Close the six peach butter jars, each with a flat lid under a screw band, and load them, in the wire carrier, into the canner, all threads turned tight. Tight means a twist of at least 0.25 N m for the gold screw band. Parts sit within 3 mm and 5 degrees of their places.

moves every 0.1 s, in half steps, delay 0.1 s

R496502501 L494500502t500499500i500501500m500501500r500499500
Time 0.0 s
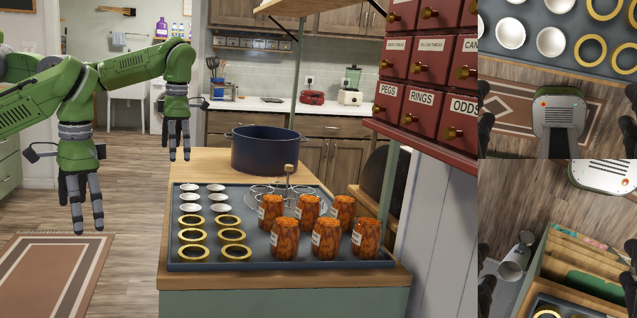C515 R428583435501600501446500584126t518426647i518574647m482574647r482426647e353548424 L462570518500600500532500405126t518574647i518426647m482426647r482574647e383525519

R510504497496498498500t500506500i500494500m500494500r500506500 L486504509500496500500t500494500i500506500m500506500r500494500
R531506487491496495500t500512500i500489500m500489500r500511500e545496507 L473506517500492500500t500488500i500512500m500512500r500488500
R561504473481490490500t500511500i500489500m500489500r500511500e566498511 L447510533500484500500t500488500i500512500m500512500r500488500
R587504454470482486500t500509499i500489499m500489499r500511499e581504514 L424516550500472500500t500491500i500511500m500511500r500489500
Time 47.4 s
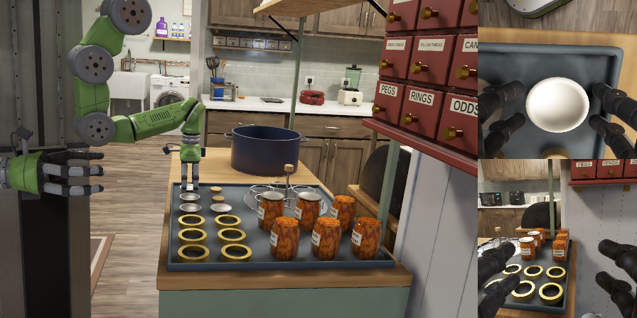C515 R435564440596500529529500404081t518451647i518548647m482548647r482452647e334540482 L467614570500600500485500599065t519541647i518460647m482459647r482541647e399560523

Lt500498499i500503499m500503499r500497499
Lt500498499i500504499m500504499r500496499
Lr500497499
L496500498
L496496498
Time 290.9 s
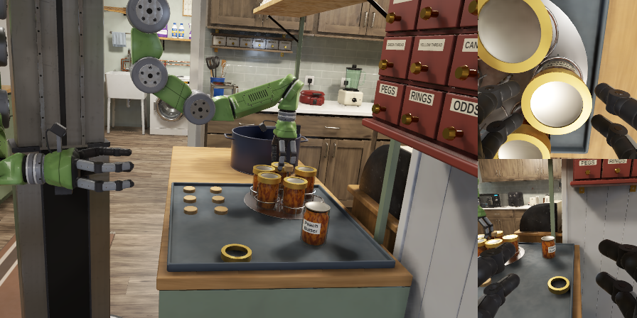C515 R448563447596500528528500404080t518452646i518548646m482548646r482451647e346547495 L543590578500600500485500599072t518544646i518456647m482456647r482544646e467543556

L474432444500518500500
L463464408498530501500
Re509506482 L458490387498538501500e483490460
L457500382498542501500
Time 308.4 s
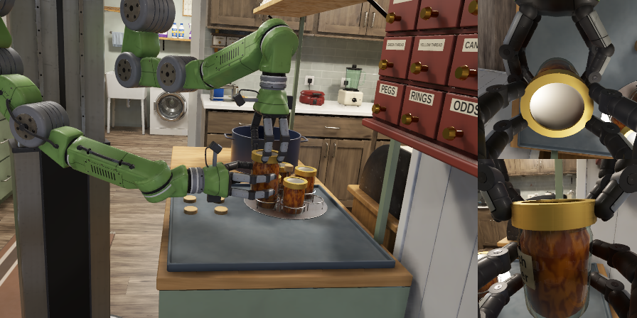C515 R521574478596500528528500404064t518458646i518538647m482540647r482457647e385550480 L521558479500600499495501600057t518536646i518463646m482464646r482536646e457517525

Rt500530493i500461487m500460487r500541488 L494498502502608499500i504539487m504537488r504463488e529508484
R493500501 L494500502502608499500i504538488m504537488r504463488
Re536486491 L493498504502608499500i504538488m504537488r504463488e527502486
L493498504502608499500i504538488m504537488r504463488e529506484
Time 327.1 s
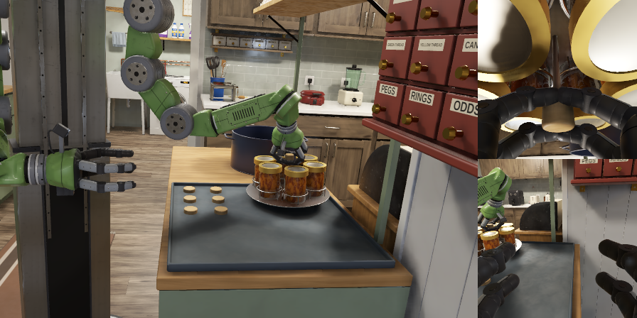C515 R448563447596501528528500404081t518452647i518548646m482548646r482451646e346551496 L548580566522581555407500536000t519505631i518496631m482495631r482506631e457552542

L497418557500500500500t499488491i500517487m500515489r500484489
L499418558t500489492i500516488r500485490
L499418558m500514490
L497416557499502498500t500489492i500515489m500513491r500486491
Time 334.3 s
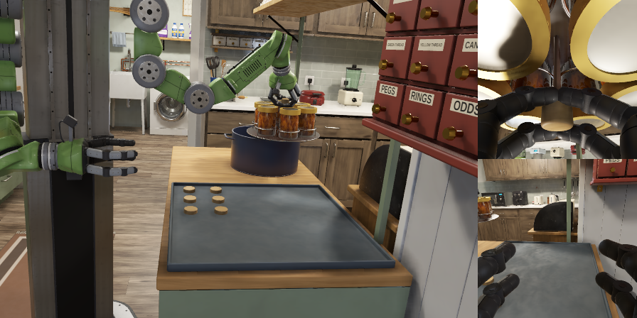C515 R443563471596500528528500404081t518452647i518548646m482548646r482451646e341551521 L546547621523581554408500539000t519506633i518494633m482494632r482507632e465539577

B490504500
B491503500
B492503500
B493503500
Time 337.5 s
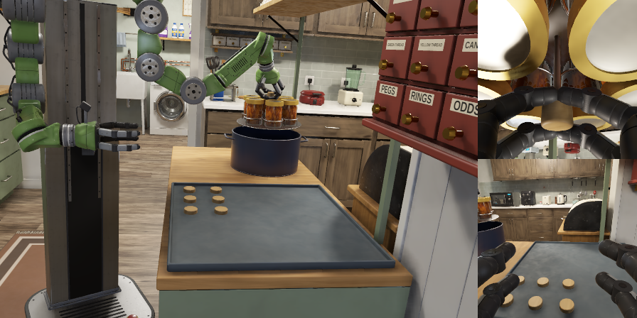C515 R433563520596500527527500404081t518452647i518548646m482548646r482451646e331551569 L537547669523581554408500539000t519506633i518493633m482494632r482507632e455539625

L484488490t499493495i500510493m500509494r500492495
L484494484
L485502479t500494495i500509493m500508495r500493495
L485506479t500496496i500506495m500506496r500495496
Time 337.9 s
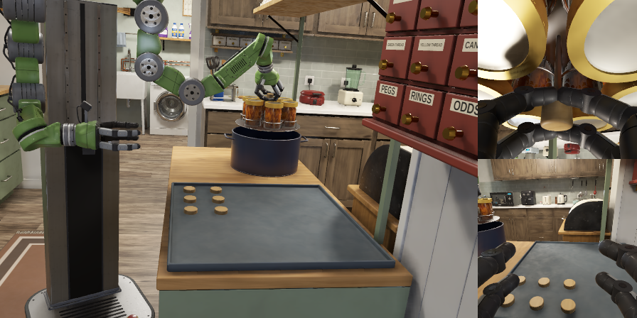C515 R433563521596500527527500404081t518452647i518548646m482548646r482451646e331551570 L536549667523581554408500539000t519506633i518494634m482494633r482506632e453541624

L488506482
L489500486
L488494492t499495495i500508494m500507495
L488488495
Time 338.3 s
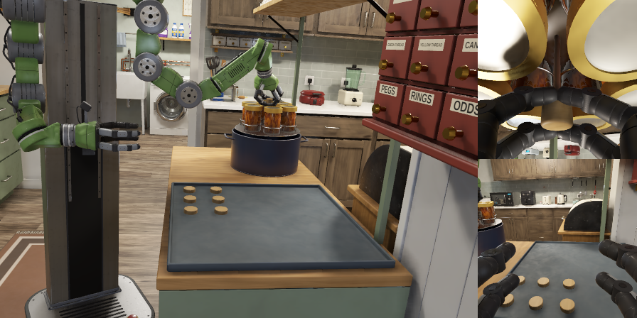C515 R433563521596500527527500404081t518452647i518548646m482548646r482451646e331551570 L536553664523581554408500539000t519506633i518493634m482494633r482507632e451543623

hold
L489482496
Lt500494495i500508493m500508494r500493495
hold
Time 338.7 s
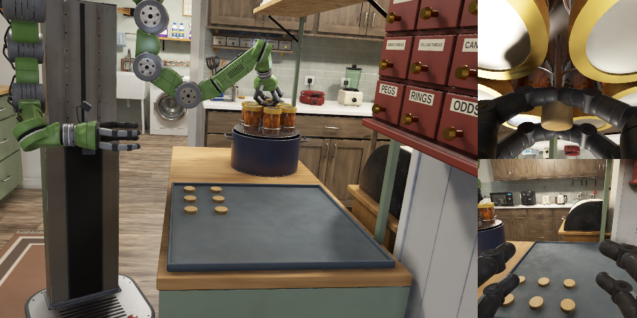C515 R433563521596500527527500404081t518452647i518548646m482548646r482451646e331551570 L535554665523581554408500539000t519506633i518494634m482494633r482507632e451543623

hold
L488480495
L485478494
hold
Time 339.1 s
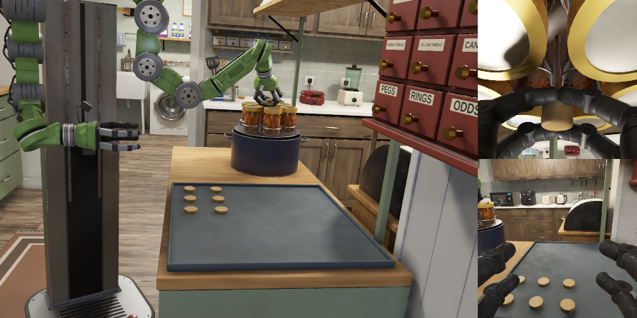C515 R433563521596500527527500404081t518452647i518548646m482548646r482451646e331551570 L535553664523581554408500539000t519506633i518493634m482494633r482507632e451543623

hold
hold
hold
hold
L490484498
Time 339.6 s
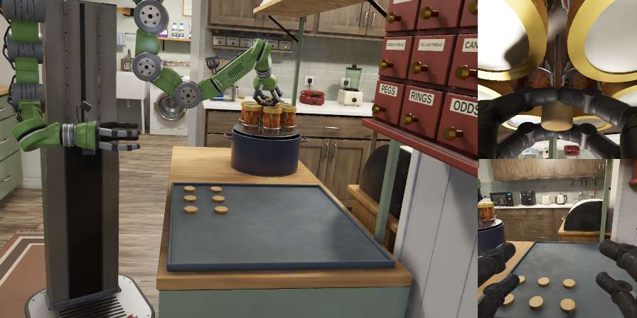C515 R433563521596500527527500404081t518452647i518548646m482548646r482451646e331551570 L535553664523581554408500539000t519506633i518494634m482494633r482507632e451543623

L490484500
L491484502
L491484502
L493486501
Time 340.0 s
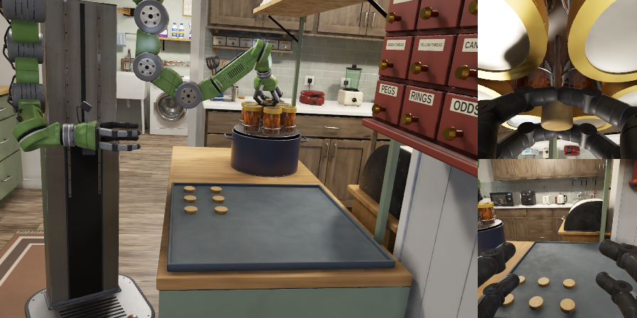C515 R433563521596500527527500404081t518452647i518548646m482548646r482451646e331551570 L535554665523581554408500539000t519506633i518494634m482494633r482507632e451543623

L493486501
hold
L489484496
hold
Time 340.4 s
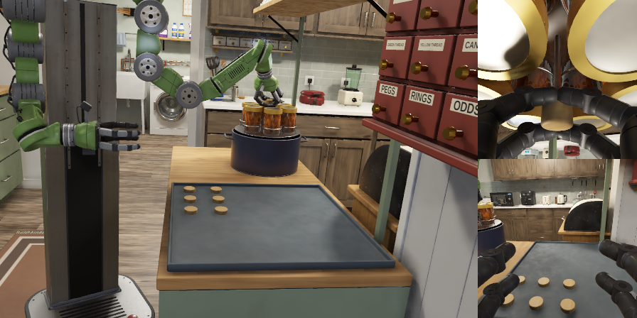C515 R433563521596500527527500404081t518452647i518548646m482548646r482451646e331551570 L536554666523581554408500539000t519506633i518493634m482494633r482507632e451543623

hold
hold
hold
L488482495
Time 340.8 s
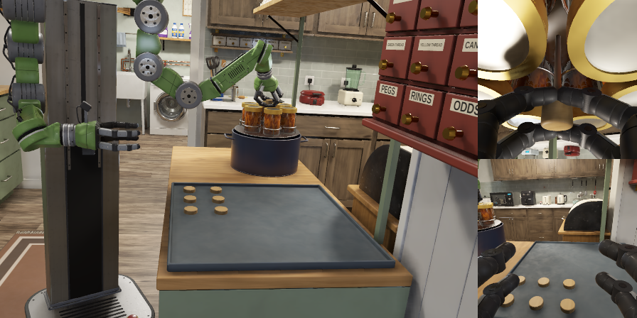C515 R433563521596500527527500404081t518452647i518548646m482548646r482451646e331551570 L536554666523581554408500539000t519506633i518494634m482494633r482507632e451543623

hold
hold
L488488495
L488496495
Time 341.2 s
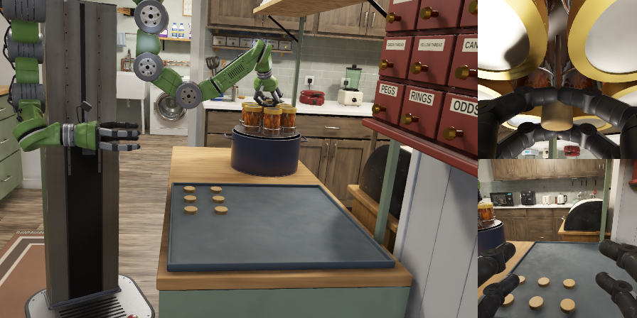C515 R433563521596500527527500404081t518452647i518548646m482548646r482451646e331551570 L535554666523581554408500539000t519506633i518493634m482494633r482507632e451544623

L491500495
L491500495
L491498495
L489500496
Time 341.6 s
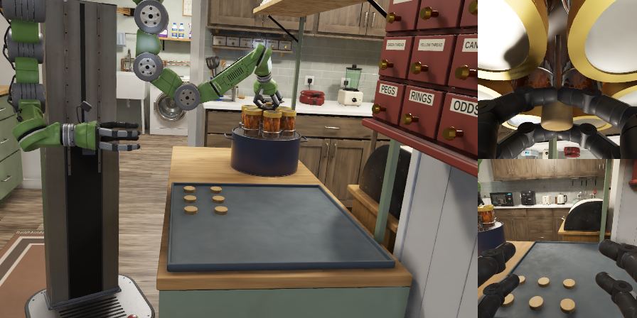C515 R433563521596500527527500404081t518452647i518548646m482548646r482451646e331551570 L535558666523581554408500539000t519506633i518493634m482494633r482507632e450545623

L489498496
L489496496
L489492496
hold
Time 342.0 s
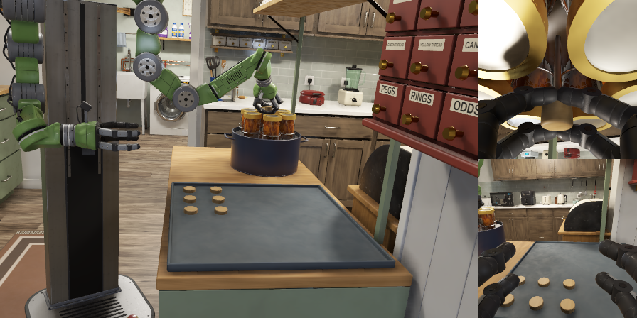C515 R433563521596500527527500404081t518452647i518548646m482548646r482451646e331551570 L535561666523581554408500539000t519506633i518493633m482494633r482507632e448547623

hold
L491482495
hold
L491492495
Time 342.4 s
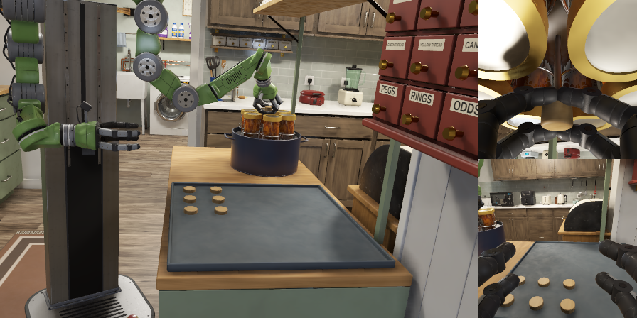C515 R433563521596500527527500404081t518452647i518548646m482548646r482451646e331551570 L535561666523581554408500539000t519506633i518493633m482494633r482507632e449547623

L489506496
L489526496
L490544498
L492556496
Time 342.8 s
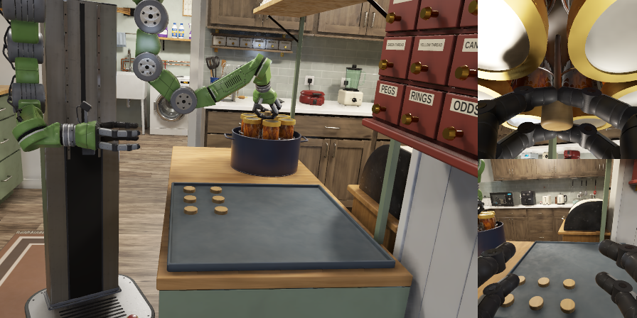C515 R433563521596500527527500404081t518452647i518548646m482548646r482451646e331551570 L535568666523581554408500539000t519506633i518493633m482494633r482507632e447549623

L492558496
L492554496
L489546496
L489532496
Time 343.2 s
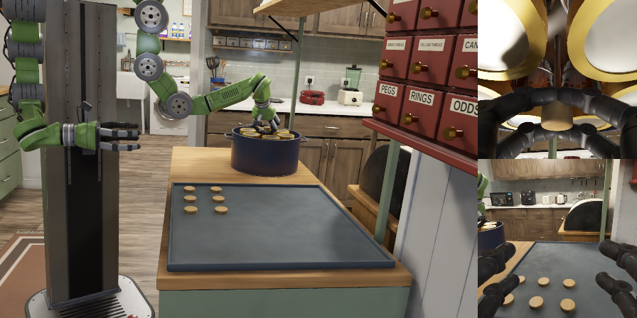C515 R433563521596500527527500404081t518452647i518548646m482548646r482451646e331551570 L536586666522581554408499539000t519506633i518493633m482494633r482507632e442554622

L489518496
L492506496
L492498496
L492494496
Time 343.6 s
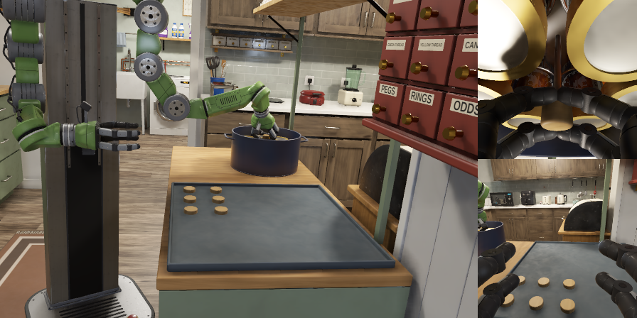C515 R433563521596500527527500404081t518452647i518548646m482548646r482451646e331551570 L536592666523581554408500539000t519506633i518493633m482494633r482507632e441555622

L492494496
L492494496
L490496498t500493494i500510492m500509493r500491493
L490500498i500511492m500510492r500490493
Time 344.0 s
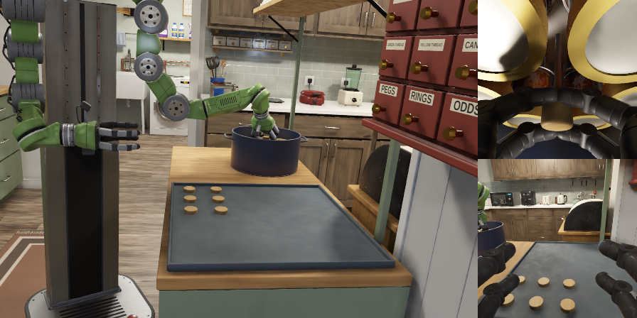C515 R433563521596500527527500404081t518452647i518548646m482548646r482451646e331551570 L536593667523581554408500539000t519506632i518493633m482494633r482507632e441555622

L492504496t500491494i500513491m500512491r500488492
L491506495t499489492i500517488m500516488r500485489
L489506496t499488491i500518487m500517487r500483488
Lt499489492i500517488m500516488r500485489
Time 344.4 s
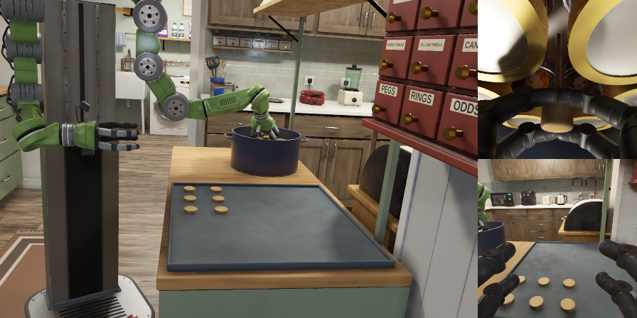C515 R433563521596500527527500404081t518452647i518548646m482548646r482451646e331551570 L536594667524581554408501539000t519505631i518494631m482494631r482506631e441555622

Lt500489492i500518488m500517488r500484489
hold
L491500495r500484488
L491492495r500484489
L491484495m500516488r500485489
L491476495t500490492i500516489m500515489r500486490
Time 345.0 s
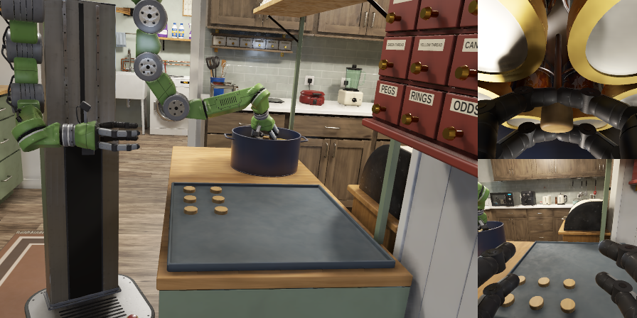C515 R433563521596500527527500404081t518452647i518548646m482548646r482451646e331551569 L536593667523581554408500539000t519505632i518494632m482495631r482506631e441555622

L491470495t500492494i500513491m500512492r500489492
L490466498i500513492r500489493
L492466499t499493494i500512492m500511492r500490493
L490474500t499494495i500510493m500509494r500491494
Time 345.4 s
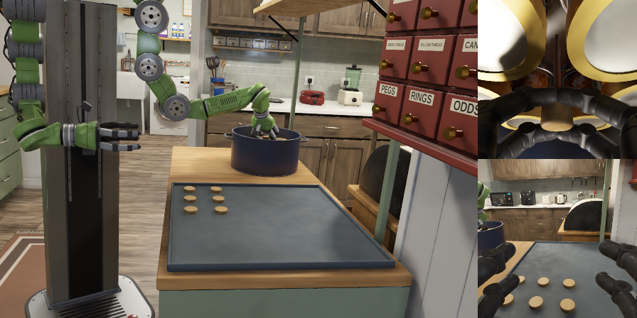C515 R433563521596500527527500404081t518452647i518548646m482548646r482451646e331551570 L536592666523581554408499539000t519505632i518494633m482494632r482506632e441555622

Lt499495496i500508495m500506496r500494496
Li500508494m500507495
L493484498m500507495
L492488496t500496496i500506495m500506496r500495496
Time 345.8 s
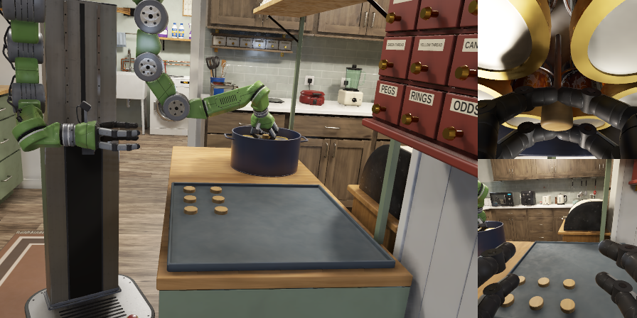C515 R433563521596500527527500404081t518452647i518548646m482548646r482451646e331551570 L535591667523581554408500539000t519506633i518494633m482494633r482506632e441555622

L491492495
L491494495
L492494496t499495495i500508494m500507494r500494495
L492496496
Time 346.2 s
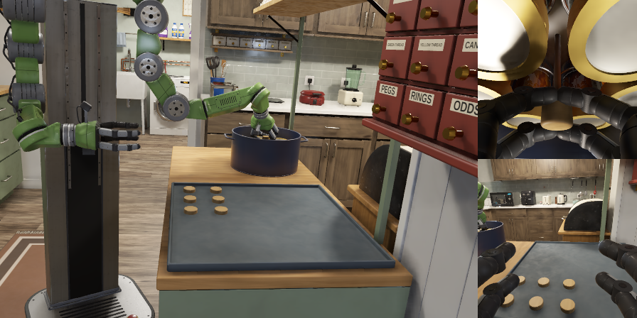C515 R433563521596500527527500404081t518452647i518548646m482548646r482451646e331551570 L535593667523581554408500539000t519506633i518494633m482494633r482507633e441555622

L490500498t500493495i500510493m500509493r500491494
L490504498t500490492i500515489m500514489r500487490
L492506496t500489492i500516488m500516488r500485489
hold
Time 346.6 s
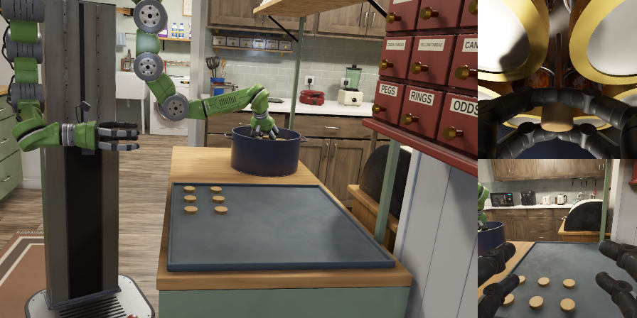C515 R433563521596500527527500404081t518452647i518548646m482548646r482451646e331551570 L536593667524581554408500539000t519505632i518494632m482494632r482506631e441555622

Lt500487491i500519486m500519486r500482487
L489504496
Lm500518487
L492516499500500500500t499490492i500516488m500515488r500485489
L493512501t499500496i500505494m500504494r500496494
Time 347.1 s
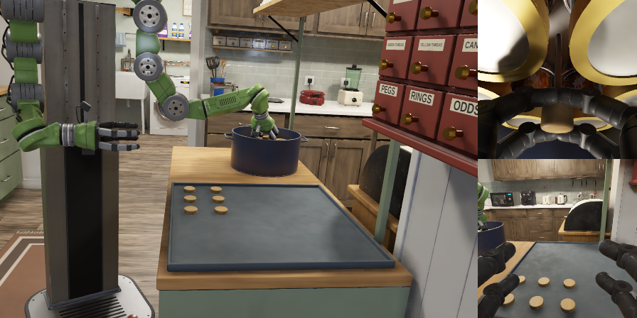C515 R433563521596500527527500404081t518452647i518548646m482548646r482451646e331551569 L536594667523581554408500539000t519505631i518494631m482495631r482506631e441555622

L492504499500498500500t500511500i500491499m500491498r500509499
L493500501t500514501i500487501m500486500r500513501
L493496501t500513502i500487502m500485501r500514501
L492494499i500489501m500489501
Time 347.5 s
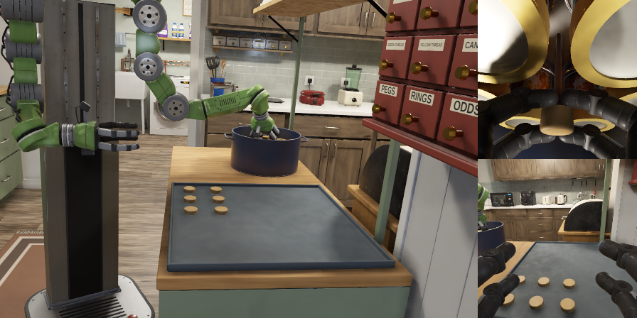C515 R433563521596500527527500404081t518452647i518548646m482548646r482451646e331551569 L536594668524580554408501539008t519513630i518489629m482489629r482512630e441556622

L492494499t500502500i500493500m500496500r500503500
L493492501i500498500m500501500
L494488502i500501500m500502500
L496480501m500501500
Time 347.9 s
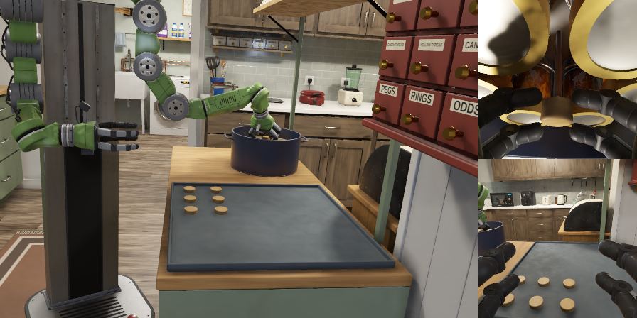C515 R432563521596500527527500404081t518452647i518548646m482548646r482451646e331551570 L535591668524580554408501539024t519519631i518479631m482480630r482520630e441555623

L496470501
L494460499
L492454499
L490446498
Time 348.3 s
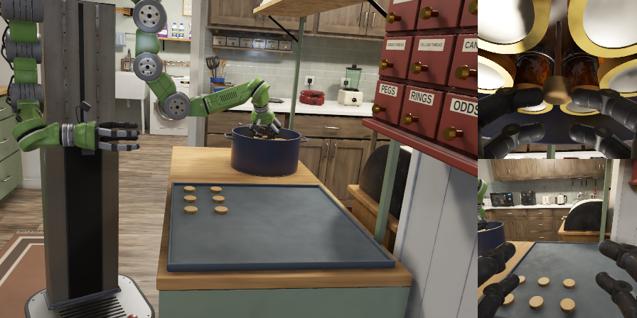C515 R433563521596500527527500404081t518452647i518548646m482548646r482451646e331551569 L536586668524581554408501539023t519519631i518481630m482481630r482519630e442554623

L485440497
L479436494
L468434490
L460432486
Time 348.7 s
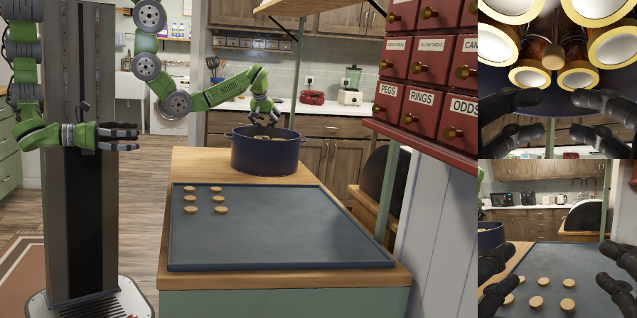C515 R433563521596500527527500404081t518452647i518548646m482548646r482451646e331551569 L533571667524580554408501539023t519519631i518481630m482481630r482519630e443551623

L454438486
L453446484
L460460486
L472474492
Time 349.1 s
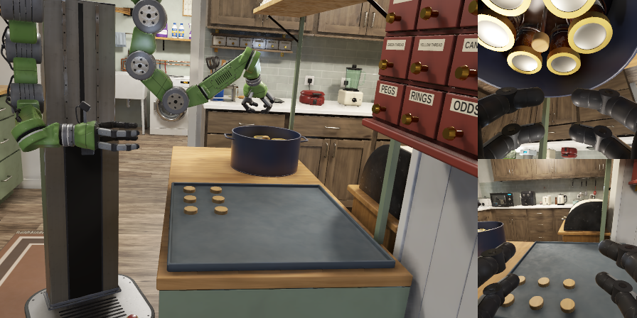C515 R432563521596500527527500404081t518452647i518548646m482548646r482451646e331551569 L524558663524580554408502539023t519519631i518481630m482481630r482519630e440549621

L483488496500500503500
L490496498
L493500501500500500500
hold
